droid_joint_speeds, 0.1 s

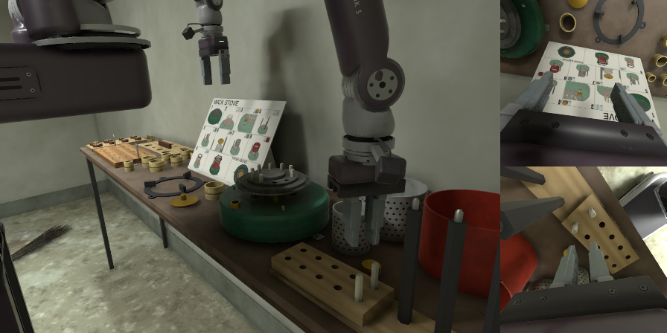R joints 33 32 65 67 3 16 -96, 349 -374 107, 0 2 -100, -86 51 1, 22. L joints 7 38 -3 102 1 43 -8, 487 240 338, 0 -1 -100, 0 100 -1, 94. Torso joints 879. Base. Camera -36 -625 352, 57 77 -28, 80 -60 -6

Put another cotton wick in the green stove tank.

[0.17, 0.10, -0.05, -0.09, 0.03, 0.04, -0.42, 0.74, 0.00, 0.00, 0.00, 0.00, 0.00, 0.00, 0.00, 0.00, 0.000, 0.000, 0.000, 0.00]
